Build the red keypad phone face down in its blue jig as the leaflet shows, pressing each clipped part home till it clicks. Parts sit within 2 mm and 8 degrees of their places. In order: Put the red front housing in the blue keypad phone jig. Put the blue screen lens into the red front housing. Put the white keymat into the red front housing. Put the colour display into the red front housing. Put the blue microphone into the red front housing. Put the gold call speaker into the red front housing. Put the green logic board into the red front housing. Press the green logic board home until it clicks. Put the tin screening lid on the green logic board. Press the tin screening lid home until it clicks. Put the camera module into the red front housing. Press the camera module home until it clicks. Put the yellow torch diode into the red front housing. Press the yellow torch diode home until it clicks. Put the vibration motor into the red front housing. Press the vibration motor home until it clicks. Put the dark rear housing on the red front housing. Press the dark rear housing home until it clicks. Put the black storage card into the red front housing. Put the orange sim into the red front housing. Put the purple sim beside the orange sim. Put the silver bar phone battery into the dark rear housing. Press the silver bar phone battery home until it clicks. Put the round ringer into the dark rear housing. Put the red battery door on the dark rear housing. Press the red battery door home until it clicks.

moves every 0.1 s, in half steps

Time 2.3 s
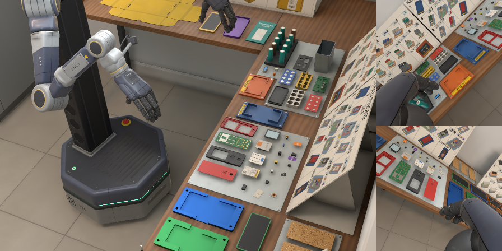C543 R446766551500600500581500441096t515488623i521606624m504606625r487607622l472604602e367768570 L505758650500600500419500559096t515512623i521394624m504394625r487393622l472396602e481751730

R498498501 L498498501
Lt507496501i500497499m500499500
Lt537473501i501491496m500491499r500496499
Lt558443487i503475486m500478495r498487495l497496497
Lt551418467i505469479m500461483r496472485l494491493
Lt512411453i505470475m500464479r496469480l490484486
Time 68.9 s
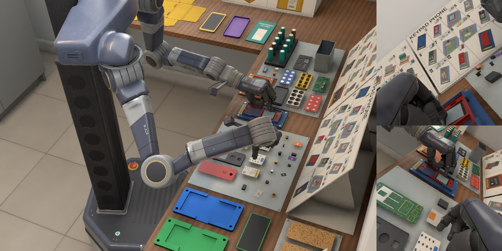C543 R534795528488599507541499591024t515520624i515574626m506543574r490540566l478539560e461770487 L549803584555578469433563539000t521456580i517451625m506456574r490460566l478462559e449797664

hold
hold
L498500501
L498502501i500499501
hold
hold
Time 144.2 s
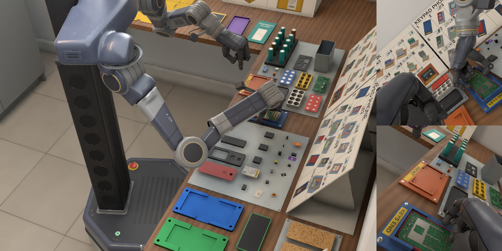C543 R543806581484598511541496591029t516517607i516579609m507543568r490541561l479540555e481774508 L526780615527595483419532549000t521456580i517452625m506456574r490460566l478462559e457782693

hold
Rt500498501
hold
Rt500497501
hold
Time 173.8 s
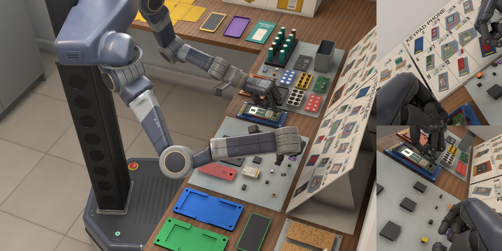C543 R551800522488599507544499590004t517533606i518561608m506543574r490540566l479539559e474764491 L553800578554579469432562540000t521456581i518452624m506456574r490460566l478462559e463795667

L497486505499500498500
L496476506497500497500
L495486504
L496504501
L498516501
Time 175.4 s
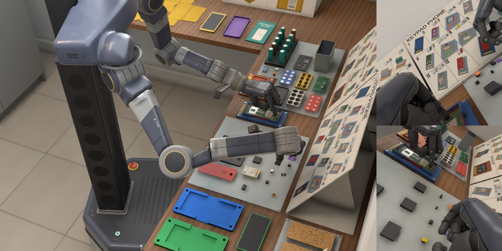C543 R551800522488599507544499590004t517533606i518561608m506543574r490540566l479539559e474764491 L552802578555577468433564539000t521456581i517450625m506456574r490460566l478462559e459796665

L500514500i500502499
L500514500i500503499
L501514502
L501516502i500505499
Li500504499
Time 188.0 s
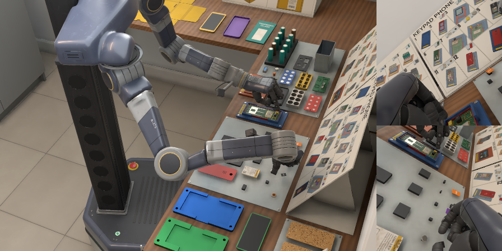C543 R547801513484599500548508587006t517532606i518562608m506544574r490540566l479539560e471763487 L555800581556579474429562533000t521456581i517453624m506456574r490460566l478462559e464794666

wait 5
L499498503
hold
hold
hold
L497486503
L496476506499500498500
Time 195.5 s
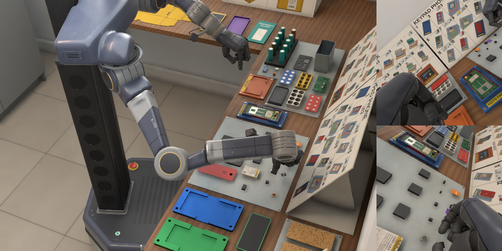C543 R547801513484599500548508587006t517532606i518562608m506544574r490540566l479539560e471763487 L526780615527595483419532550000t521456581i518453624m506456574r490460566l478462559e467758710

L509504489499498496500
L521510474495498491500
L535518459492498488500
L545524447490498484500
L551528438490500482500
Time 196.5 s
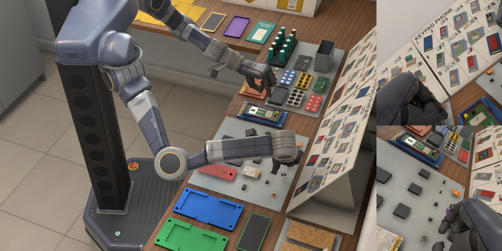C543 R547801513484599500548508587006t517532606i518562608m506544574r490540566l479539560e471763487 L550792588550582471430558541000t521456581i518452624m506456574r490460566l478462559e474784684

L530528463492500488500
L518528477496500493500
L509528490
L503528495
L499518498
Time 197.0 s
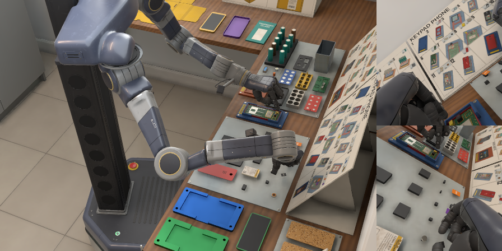C543 R547801513484599500548508587006t517532606i518562608m506544574r490540566l479539560e471763487 L555800581555578469433563539000t521456581i518452624m506456574r490460566l478462559e470790675

hold
hold
hold
L499502503
L499506504
hold
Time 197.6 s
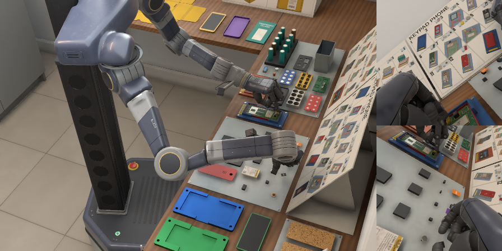C543 R547801513484599500548508587006t517532606i518562608m506544574r490540566l479539560e471763487 L555802581555578469433563539000t521456581i518452624m506456574r490460566l478462559e468790674

hold
L498500501
hold
hold
hold
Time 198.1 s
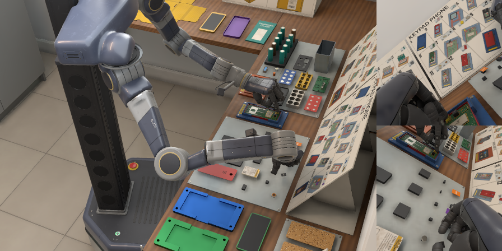C543 R547801513484599500548508587006t517532606i518562608m506544574r490540566l479539560e471763487 L555802581555578469433563539000t521456581i518452625m506456574r490460566l478462559e468790674

hold
Li499500500
hold
hold
hold
L498500501
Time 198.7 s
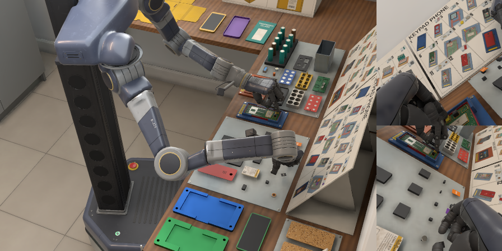C543 R547801513484599500548508587006t517532606i518562608m506544574r490540566l479539560e471763487 L555802581555578469433563539000t521456581i517452625m506456574r490460566l478462559e468790674

hold
hold
L499500503
hold
hold
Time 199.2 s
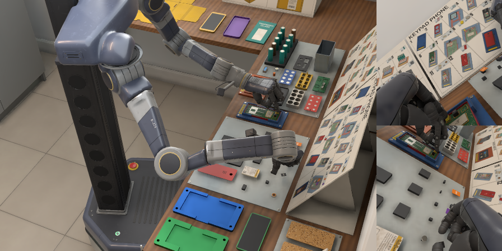C543 R547801513484599500548508587006t517532606i518562608m506544574r490540566l479539560e471763487 L555802581555578468433563539000t521456581i517452625m506456574r490460566l478462559e468791674

L498502501
hold
hold
Li500501500
hold
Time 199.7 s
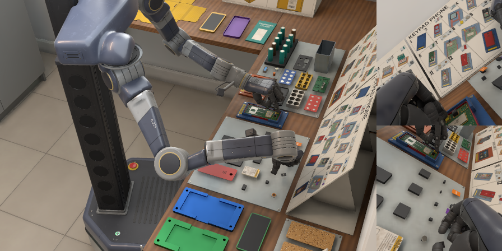C543 R547801513484599500548508587006t517532606i518562608m506544574r490540566l479539560e471763487 L555802581555578468433563539000t521456581i517451625m506456574r490460566l478462559e468791674

hold
L498502501
L497502499i500502499
L497502499
Li500503499
hold
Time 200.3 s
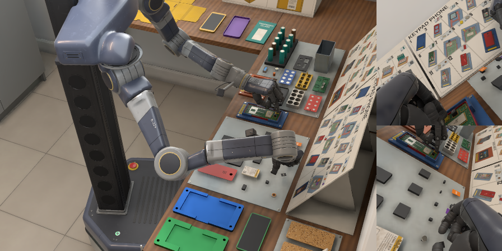C543 R547801513484599500548508587006t517532606i518562608m506544574r490540566l479539560e471763487 L555802581555578469433563539000t521456581i517451625m506456574r490460566l478462559e468791674

Li501505498
Li500503499
hold
Li500502499
Li500503499
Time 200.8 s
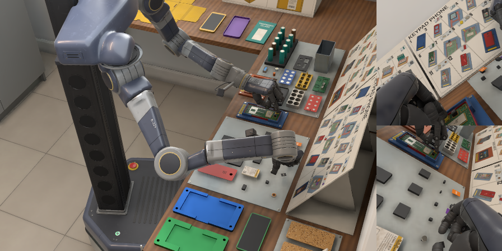C543 R547801513484599500548508587006t517532606i518562608m506544574r490540566l479539560e471763487 L555802581555577468433563539000t521456581i517451625m506456574r490460566l478462559e468791674

hold
L497492503
L494472508i501504499
L484458522501500504500
L465454541505500509500i500499500
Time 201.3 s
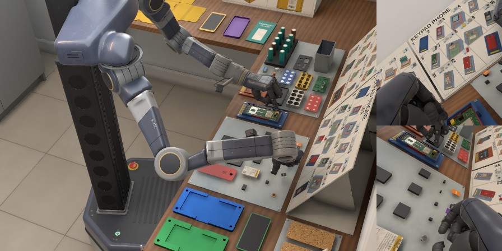C543 R547801513484599500548508587006t517532606i518562608m506544574r490540566l479539560e471763487 L554798583554578469432562539000t521456581i518455624m506456574r490460566l478462559e470789677

L452458558510502516500e521450573
L443460568511502520500e519438582
L438462572511502521500e510432581
L438462574513502521500e503430577
L440462571513502519500e497426571
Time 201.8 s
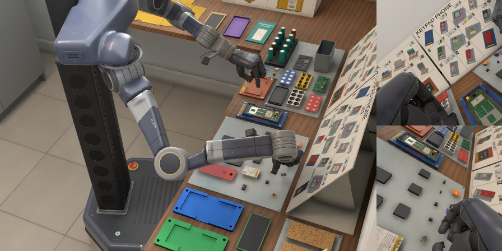C543 R547801513484599500548508587006t517532606i518562608m506544574r490540566l479539560e471763487 L538787601540589476424546545000t521456581i517453624m506456574r490460566l478462559e471773698

L440462567513502519500
L450468557510502518500
L464476542506502513500
L477486527505500509500
L489494512
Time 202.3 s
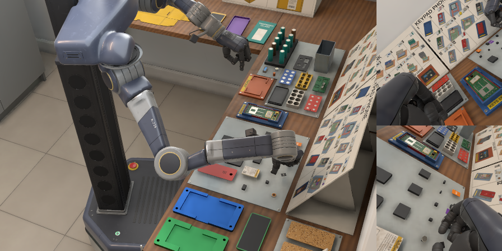C543 R547800513484599500548508587006t517532606i518562608m506544574r490540566l479539560e471763487 L526780615528595483419532549000t521456581i517453624m506456574r490460566l478462559e467758710

hold
hold
hold
hold
L509504489499500496500
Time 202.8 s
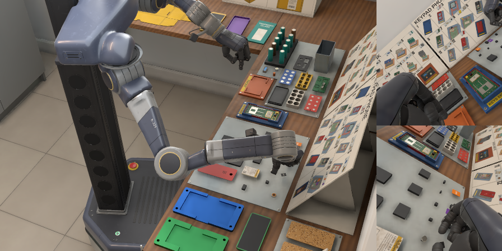C543 R547801513484599500548508587006t517532606i518562608m506544574r490540566l479539560e471763487 L527780615527595484419532549000t521456581i517453624m506456574r490460566l478462559e468758710

L521510474495498491500
L534518457494496487500
L545524445490494484500
L552528436489492480500
L555530431489492480500e515570425
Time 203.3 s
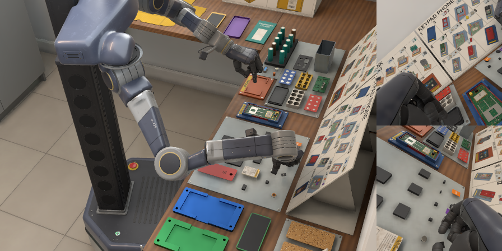C543 R547801513484599500548508587006t517532606i518562608m506544574r490540566l479539560e471763487 L539786601541589478422546542000t521456581i517453624m506456574r490460566l478462559e473773697

L554530429489494479500e510562423
L555530431489492479500e500560420
L551530438489492480500
L542528448492494482500
L528526463494496487500
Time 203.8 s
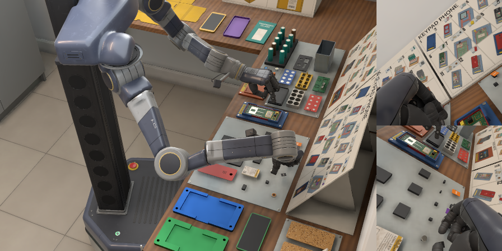C543 R547801513484599500548508587006t517532606i518562608m506544574r490540566l479539560e471763487 L553794584556579474428561534000t521456581i517453624m506456574r490460566l478462559e473787677

L518528477496498493500
L509530489
L503528495
L500516500499500498500
L501506502
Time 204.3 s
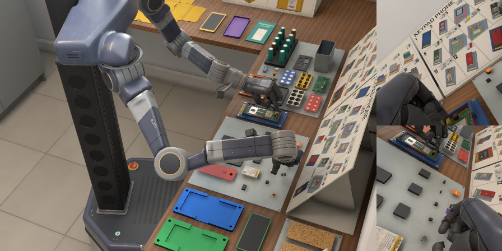C543 R547801513484599500548508587006t517532606i518562608m506544574r490540566l479539560e471763487 L555801581557577473430563532000t521456581i517453624m506456574r490460566l478462559e470791672

hold
L498498501
hold
L499502503
L499506503
hold
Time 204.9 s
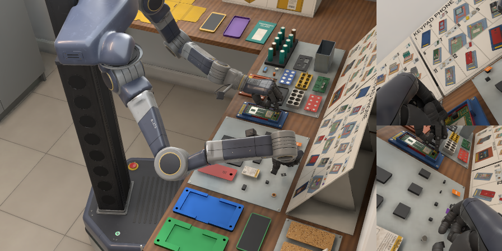C543 R547801513484599500548508587006t517532606i518562608m506544574r490540566l479539560e471763487 L555802581558577474430563532000t521456581i517453624m506456574r490460566l478462559e469791671

hold
Li499497501
hold
Li500500501
L498500501
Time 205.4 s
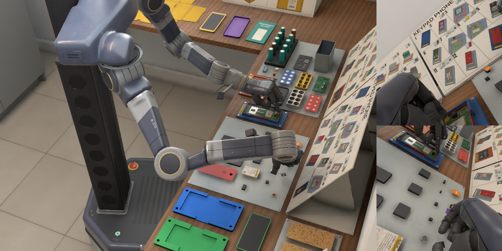C543 R547801513484599500548508587006t517532606i518562608m506544574r490540566l479539560e471763487 L555802581558577474430563532000t521456581i517450625m506456574r490460566l478462559e469791671

L498502501
hold
L499500503
hold
hold
hold
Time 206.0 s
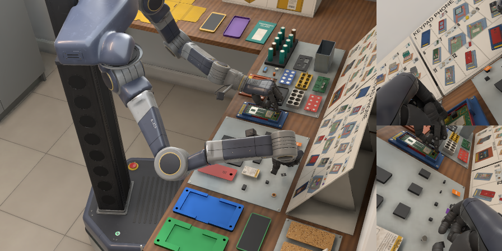C543 R547801513484599500548508587006t517532606i518562608m506544574r490540566l479539560e471763487 L555802581558577473430563532000t521456581i517452625m506456574r490460566l478462559e469791671

L498502501
hold
hold
L499500503500510500500i500501500
L499502504500520500500e529472541
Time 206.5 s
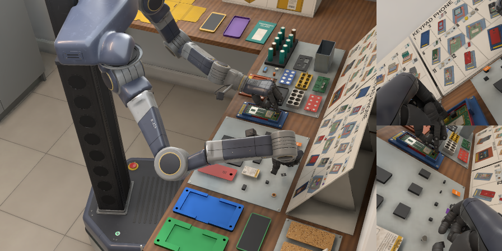C543 R547801513484599500548508587006t517532606i518562608m506544574r490540566l479539560e471763487 L555802581557577472431563534000t521456581i517452625m506456574r490460566l478462559e469791673

L502502506500524500500
L502502506500524500500
L499502504500514500500
Li500502499
Li500503499
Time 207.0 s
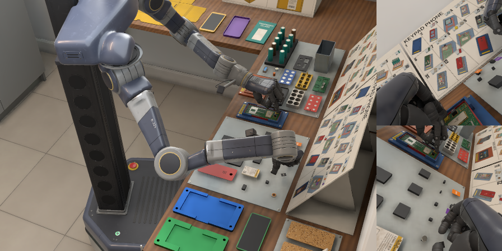C543 R547801513484599500548508587006t517532606i518562608m506544574r490540566l479539560e471763487 L555802581552577463437564544000t521456581i517450625m506456574r490460566l478462559e475784681

hold
Li500502499
L499498503i500504499
L496482506
L490464514501500502500i500504499
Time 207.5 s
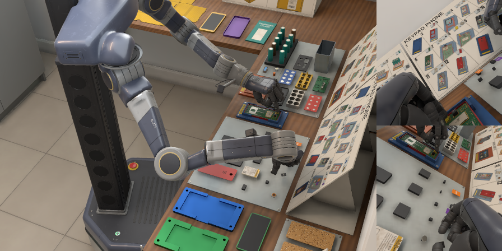C543 R547801513484599500548508587006t517532606i518562608m506544574r490540566l479539560e471763487 L555801582552577464437563545000t521456581i517453624m506456574r490460566l478462559e476783682

L475454532504500507500i500501500
L459456548508498512500i500499500
L447460562512496517500
L439460569513496519500
L436460572513496521500i500499501e500416570
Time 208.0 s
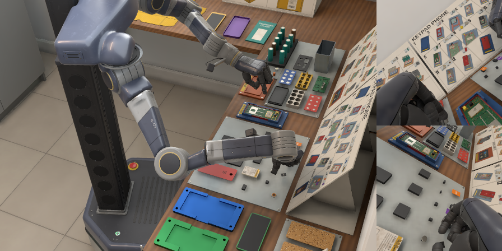C543 R547801513484599500548508587006t517532606i518562608m506544574r490540566l479539560e471763487 L543790595543585471429552547000t521456581i517453624m506456574r490460566l478462559e478769698

L438462572513496521500e496412565
L441464569513496519500e488414559
L445466563512496517500
L455472549509498514500
L469480534506498511500
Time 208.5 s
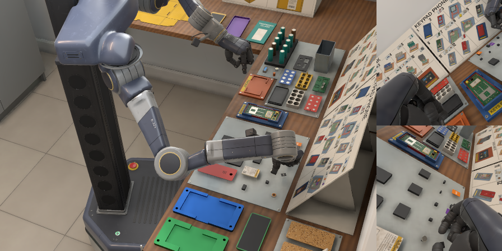C543 R547801513484599500548508587006t517532606i518562608m506544574r490540566l479539560e471763487 L528781613530594481420535549000t521456581i518452624m506456574r490460566l478462559e474748712

L482488517
L493496504503500501500
hold
hold
hold
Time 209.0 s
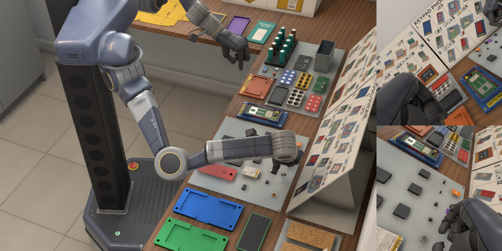C543 R547801513484599500548508587006t517532606i518562608m506544574r490540566l479539560e471763487 L526780615528595483419532550000t521456581i518452624m506456574r490460566l478462559e473745714

hold
L509504489497500497500
L521510476496500493500
L535518459492498490500
L545524447490498484500
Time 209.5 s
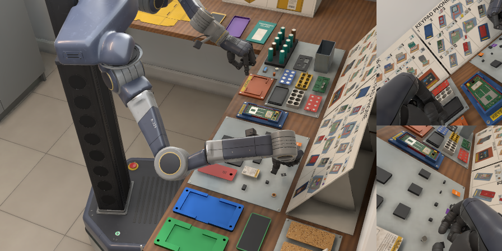C543 R547801513484599500548508587006t517532606i518562608m506544574r490540566l479539560e471763487 L532783608533592480421539548000t521456581i518452624m506456574r490460566l478462559e476752709

L550528437489498480500e527576442
L555530433489498480500e523576437
L557532430489498480500e513578432
L555530433487498479500e503574429
L549528439487500481500e495566434
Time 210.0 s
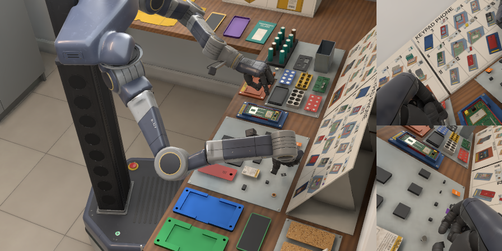C543 R547801513484599500548508587006t517532606i518562608m506544574r490540566l479539560e471763487 L548791589549583471429556542000t521456581i518452624m506456574r490460566l478462559e482772692

L542528448490500482500e488556441
L528528463494498487500
L516528478496498493500
L509528489
L504528494
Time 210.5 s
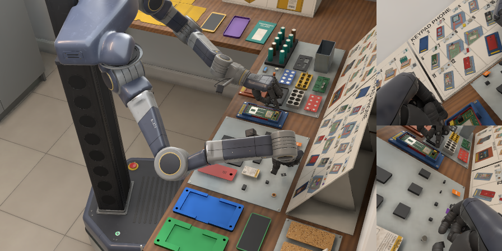C543 R547801513484599500548508587006t517532606i518562608m506544574r490540566l479539560e471763487 L555799581555578469433563539000t521456581i518452624m506456574r490460566l478462559e478783681

L499518498
hold
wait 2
L499500503
L499506503
L498512501
